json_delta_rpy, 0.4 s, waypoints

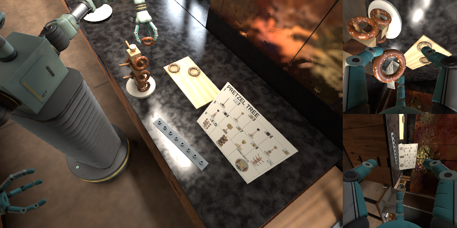R 297 -393 1166, 63 71 -30, 56 -16 81, 112, tips 0 -64 147, 56 32 147, -56 31 147. L 409 492 1141, 32 -43 -84, -19 84 -50, 92, tips 0 60 146, 46 -22 147, -45 -22 147. Base. Camera 790 -370 1888, -13 48 -87, 96 27 1

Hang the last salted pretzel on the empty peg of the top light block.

{"right": {"position": {"x": -0.2, "y": 0.0, "z": 0.1}, "thumb": {"thumb_x": 0.0, "thumb_y": 0.3, "thumb_z": 0.0}, "index": {"index_x": 0.9, "index_y": -0.3, "index_z": -0.1}, "middle": {"middle_x": -0.6, "middle_y": 0.1, "middle_z": -0.1}}, "left": {"position": {"x": -82.1, "y": -42.0, "z": 41.3}, "rotation": {"roll": -18.5, "pitch": 9.7, "yaw": 16.7}, "grip": 0.54, "thumb": {"thumb_x": 0.0, "thumb_y": -0.1, "thumb_z": 0.0}, "index": {"index_x": -16.1, "index_y": 2.3, "index_z": -1.1}, "middle": {"middle_x": 16.0, "middle_y": 2.4, "middle_z": -1.3}}}
